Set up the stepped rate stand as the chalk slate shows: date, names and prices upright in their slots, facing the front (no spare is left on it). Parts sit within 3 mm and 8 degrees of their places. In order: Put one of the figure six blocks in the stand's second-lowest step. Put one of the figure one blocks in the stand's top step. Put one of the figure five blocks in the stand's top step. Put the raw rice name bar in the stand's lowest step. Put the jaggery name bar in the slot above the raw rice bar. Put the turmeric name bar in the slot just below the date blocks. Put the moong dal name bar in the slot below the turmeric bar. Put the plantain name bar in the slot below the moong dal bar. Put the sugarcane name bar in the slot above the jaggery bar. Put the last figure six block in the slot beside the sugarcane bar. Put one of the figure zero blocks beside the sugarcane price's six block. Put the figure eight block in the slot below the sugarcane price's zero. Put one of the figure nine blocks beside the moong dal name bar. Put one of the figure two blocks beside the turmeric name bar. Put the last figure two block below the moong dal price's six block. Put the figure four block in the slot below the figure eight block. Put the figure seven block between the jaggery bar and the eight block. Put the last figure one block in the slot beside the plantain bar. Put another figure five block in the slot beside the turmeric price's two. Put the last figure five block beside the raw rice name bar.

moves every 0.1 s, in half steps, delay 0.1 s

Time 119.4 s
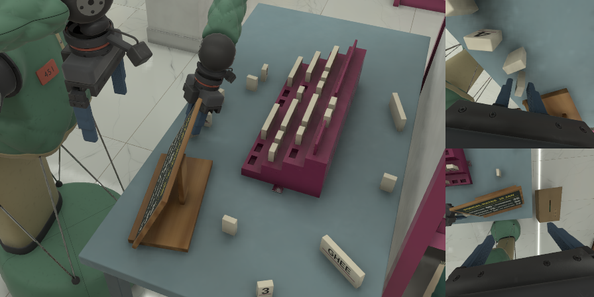C545 R456633404500600500477500403110e344594348 L483715484469594482552500415025e513624613

hold
L499494503
L499476503
L503454501500498500500e493480504
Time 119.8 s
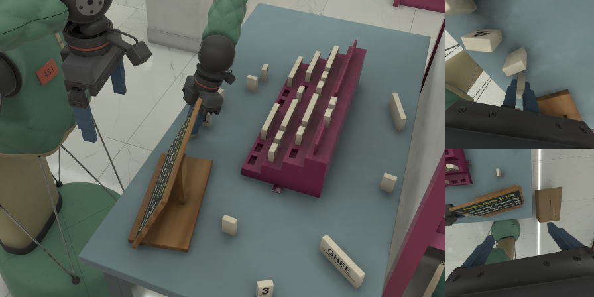C545 R455633404500600500477500403110e344594348 L483715484470594482552500415013e513623613

L519434493500486500500e486466508
L537428485500470500500
L560450471500450500500
L578478458500432500500
